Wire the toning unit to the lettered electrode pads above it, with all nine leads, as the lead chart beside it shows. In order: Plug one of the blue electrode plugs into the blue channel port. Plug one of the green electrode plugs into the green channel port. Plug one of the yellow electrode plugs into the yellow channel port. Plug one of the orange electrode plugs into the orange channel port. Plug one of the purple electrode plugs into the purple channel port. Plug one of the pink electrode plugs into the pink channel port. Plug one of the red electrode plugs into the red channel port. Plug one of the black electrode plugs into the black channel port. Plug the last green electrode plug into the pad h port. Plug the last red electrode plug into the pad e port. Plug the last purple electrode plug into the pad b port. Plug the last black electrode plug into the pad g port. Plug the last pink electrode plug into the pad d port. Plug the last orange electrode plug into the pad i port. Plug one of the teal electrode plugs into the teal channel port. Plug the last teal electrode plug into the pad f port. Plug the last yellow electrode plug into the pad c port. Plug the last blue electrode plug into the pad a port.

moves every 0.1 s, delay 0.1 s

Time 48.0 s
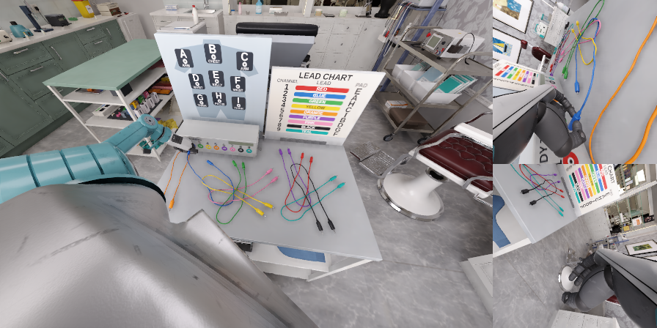C550 R626606242542591494514500599024t515527624i521566625m504566625e610541152 L432643388505593536401500513002t518466606i519442608m506455562e404579309 E543550

L500499503
L501499506
L501499507
L501499505
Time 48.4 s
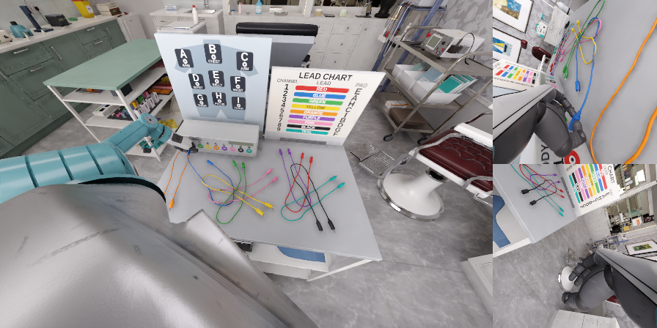C550 R626606242542591494514500599024t515527624i521566625m504566625e610541152 L432643389505593536401500513002t518466606i519442608m506455562e405579311 E543550

L501500504
L501500504
L501500504
L501501503
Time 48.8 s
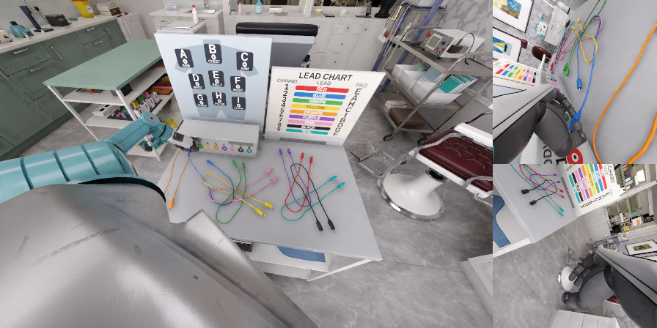C550 R626606242542591494514500599024t515527624i521566625m504566625e610541152 L433643391505593536401500513002t518466606i519442607m506455562e406578313 E543550

L501501502t501490496i502510494
L501501501t501488495i502512493
L502502501t501486493i502513491
Lt501487494
